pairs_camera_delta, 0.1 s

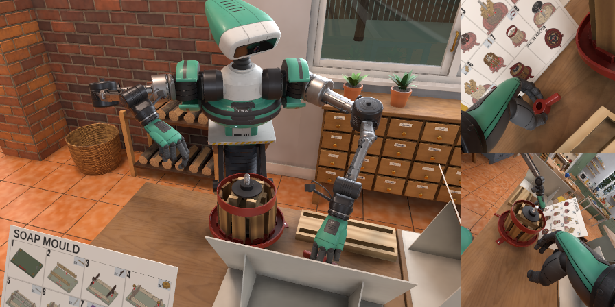R -172 22 1036, 2 86 51, 88 23 -41, 48, tips 15 15 124, 24 78 125, 6 78 126, -10 41 66, -21 39 60. L 260 306 990, 2 86 51, 55 -44 71, 30, tips 15 -23 125, 24 -68 125, 6 -68 125, -10 -40 66, -21 -39 60. Base. Camera 1598, -2 -86 -51

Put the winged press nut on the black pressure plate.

R: position x=+0 y=+0 z=+0 grip=+1 thumb thumb_x=+0 thumb_y=+0 thumb_z=+0 index index_x=+0 index_y=+0 index_z=+0 ring ring_x=+0 ring_y=+0 ring_z=-1 little little_x=+0 little_y=+0 little_z=+0 | L: position x=+0 y=+0 z=+0 grip=-2 thumb thumb_x=+0 thumb_y=-1 thumb_z=+0 index index_x=-1 index_y=+1 index_z=+0 middle middle_x=+1 middle_y=+1 middle_z=+0 ring ring_x=+0 ring_y=+0 ring_z=+0 little little_x=+1 little_y=+0 little_z=+0 | base forward=+0 left=+0 turn_left=+0.0
